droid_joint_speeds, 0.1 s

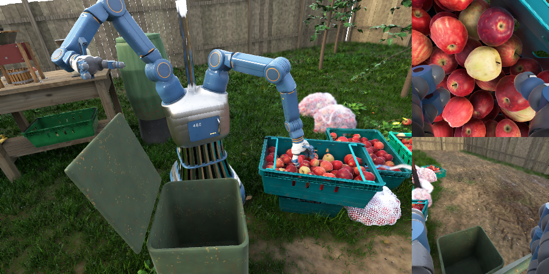R joints 64 2 5 112 68 89 -45, 364 -386 1056, 73 68 -12, 68 -72 7, 115, tips 0 -72 116, 15 70 117, -15 70 117. L joints 28 79 -30 83 144 14 -70, 410 490 428, 26 22 -94, 22 -96 -16, 71, tips 0 48 116, 15 -46 117, -15 -46 117. Torso joints 21. Camera 1211 -261 1176, -85 22 -49, 30 95 -10

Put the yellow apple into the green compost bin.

[0.00, 0.00, 0.00, 0.00, 0.00, 0.00, 0.00, 0.00, 0.000, 0.000, 0.000, 0.000, 0.000, 0.000, 0.000, 0.000, 0.000, 0.18, 0.27, 0.10, -0.45, -0.11, -0.14, 0.08, 0.38, 0.000, 0.000, 0.000, 0.000, 0.000, 0.000, 0.000, 0.000, 0.000, 0.000]
